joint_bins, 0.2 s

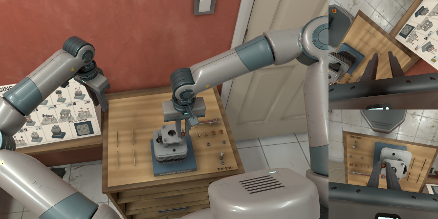R joints 127 7 -107 111 -58 69 92, 441 61 250, 0 -1 -100, -1 100 -1, 17. L joints 119 53 -105 99 -72 96 2, 585 349 284, 0 0 -100, 68 73 0, 32. Torso joints 634. Base. Camera -5 151 1017, 59 -4 -81, -12 -99 -4

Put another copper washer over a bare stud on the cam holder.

130 127 126 128 130 126 127 22 128 128 128 128 128 128 128 64 128 128 128 128
